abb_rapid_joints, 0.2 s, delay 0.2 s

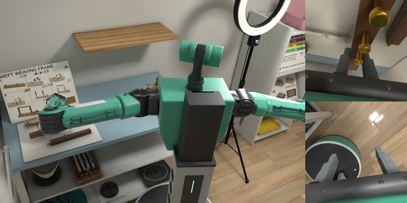R joints 0 80 -24 137 -114 82 -120, 336 -372 7, 0 0 -100, -16 -99 0, 76. L joints 78 118 -101 111 59 -76 -65, 204 770 62, -16 45 -88, -92 -39 -3, 24. Torso joints 573. Base. Camera -1032 308 1151, 81 -9 -58, -7 -100 5
T_ROB_R: MoveAbsJ [0.3,80.0,-23.8,136.8,-114.4,81.7,-119.9], vmax, fine, tool0;
T_ROB_R: g_MoveTo 75.9;
T_ROB_L: MoveAbsJ [77.8,118.5,-100.8,111.0,58.9,-76.3,-65.3], vmax, fine, tool0;
T_ROB_L: g_MoveTo 23.5;
Set_torso [573.1];
Set_base [0.0,0.0,0.0];

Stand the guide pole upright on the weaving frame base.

T_ROB_R: MoveAbsJ [0.3,80.1,-23.8,136.7,-114.4,81.6,-119.9], vmax, fine, tool0;
T_ROB_L: MoveAbsJ [84.1,117.2,-94.7,118.7,72.8,-83.1,-61.1], vmax, fine, tool0;
T_ROB_L: g_MoveTo 0.0;
